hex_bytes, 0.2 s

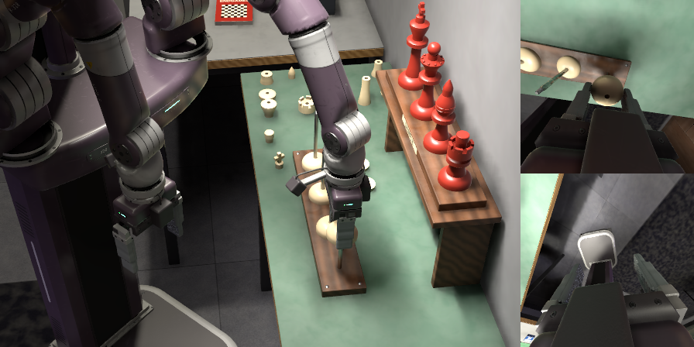R -198 961 910, 0 100 0, -64 0 -77, 94. L 125 1042 1020, 1 100 -1, 10 -1 -99, 57. Base. Camera 1163, -1 66 75, 100 2 0

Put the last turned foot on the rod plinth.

8008008008008008000007FD7FA83E800800800749800800800
